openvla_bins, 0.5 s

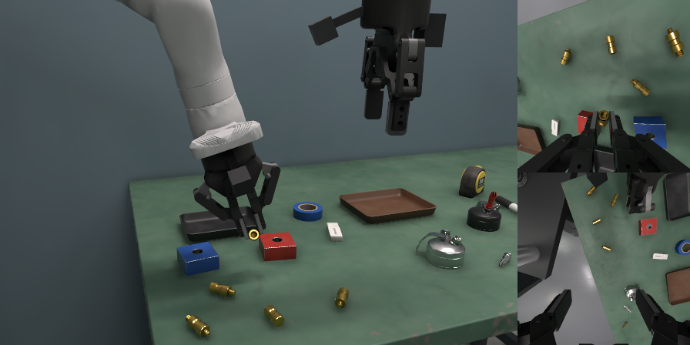R 153 -68 539, -1 95 31, -4 -31 95, 85. L -14 71 657, 26 88 38, -94 33 -11, 15. Camera 367, 0 -95 -30

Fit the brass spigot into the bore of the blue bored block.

128 128 128 128 128 128 255 96 118 143 70 98 91 0
